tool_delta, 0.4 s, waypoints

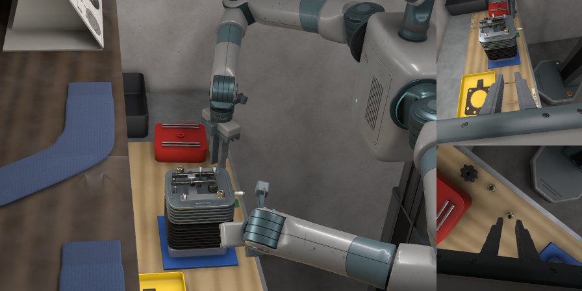R 82 1309 1744, 0 100 0, 59 0 -81, 27. L 116 1068 1163, -11 71 70, 99 0 15, 24. Base. Camera 1394, 4 58 81, 100 -6 0

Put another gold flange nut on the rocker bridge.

R501500556500500497500 L500500500 B500500500
